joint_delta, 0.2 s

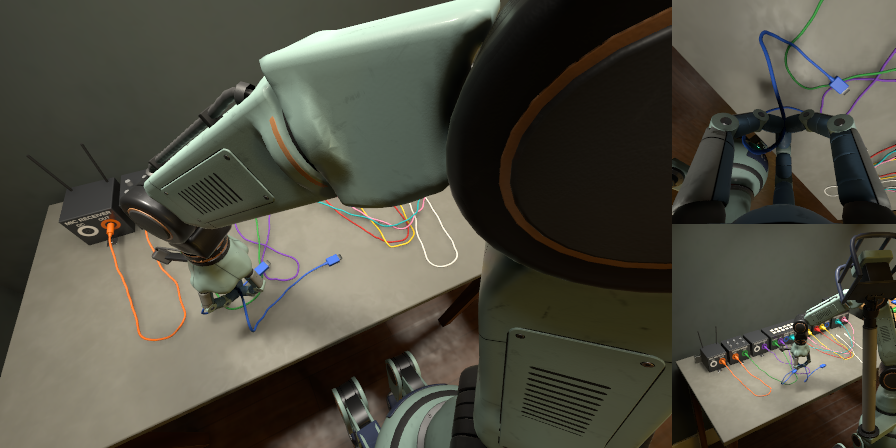R joints -40 6 112 -9 54 106, 310 259 115, 0 -1 -100, 50 -87 1, 0, tips 0 -8 133, 6 4 134, -5 2 133. Torso joints 166. Base. Camera 48 180 589, 56 -25 -79, -41 -91 0

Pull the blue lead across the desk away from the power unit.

R466547522488434550500t500506497i490493492m508496494 B500500500
